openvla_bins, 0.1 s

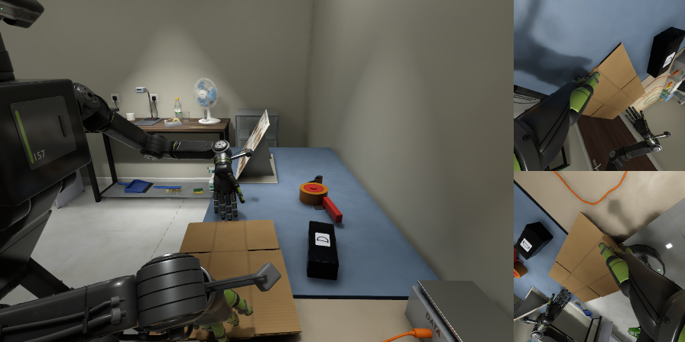R -66 185 497, -4 -21 98, 15 97 21, 33, tips 55 104 75, 27 142 100, 4 163 85, -18 145 98, -40 123 85. L -95 66 870, 4 24 -97, -14 -96 -24, 28, tips 55 -104 74, 26 -140 101, 4 -154 101, -17 -145 98, -40 -124 84. Base. Camera 498, 0 -93 -37

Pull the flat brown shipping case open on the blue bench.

128 124 130 123 127 128 49 128 128 128 128 128 128 128 125 131 128 128 128 128 128 128 128 129 127 131 127 128 68 128 128 128 128 128 128 128 129 129 128 128 128 128 128 128 128 128 128
